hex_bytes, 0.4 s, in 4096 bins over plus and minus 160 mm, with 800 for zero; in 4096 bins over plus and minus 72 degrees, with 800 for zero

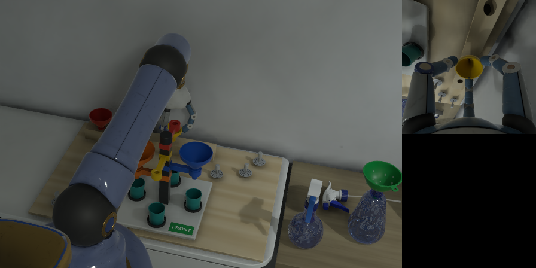R -26 1051 1353, 0 100 0, 39 0 92, 49, tips 0 -32 146, 29 16 146, -28 16 146. Base. Camera 1140, 3 62 78, 100 -5 0

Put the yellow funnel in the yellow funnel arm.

85B78E587800800800C22800800800800800800800800800800800800
